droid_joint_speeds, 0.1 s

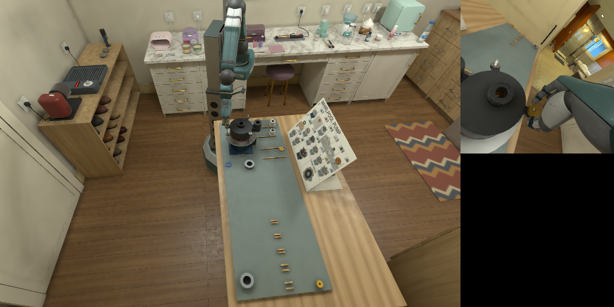R joints 87 27 104 12 0, 110 -592 1074, 0 0 -100, 6 -100 0, 16, tips 11 25 125, 21 68 126, 7 44 72. Torso joints 720. Base. Camera 317 -1448 1921, -14 61 -78, 98 21 0

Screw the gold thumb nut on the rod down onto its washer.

[0.00, 0.00, 0.00, 0.00, 0.00, 0.95, -0.008, 0.027, -0.004, 0.006, -0.024, -0.004, 0.000, 0.000, 0.000, 0.000, 0.000, 0.000, 0.00]
